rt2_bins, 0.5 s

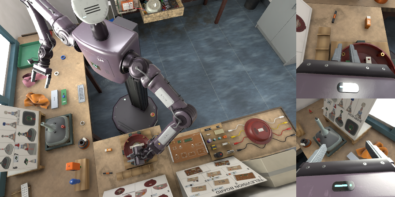R 347 -439 305, 82 7 -57, 9 -100 0, 110. L 443 313 80, 46 -53 -71, -75 -66 0, 20. Base. Camera 444 507 1255, -35 -24 -91, -51 86 -3

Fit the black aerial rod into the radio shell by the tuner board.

0 128 128 128 128 128 128 0 204 84 127 136 135 110 209 128 128 128
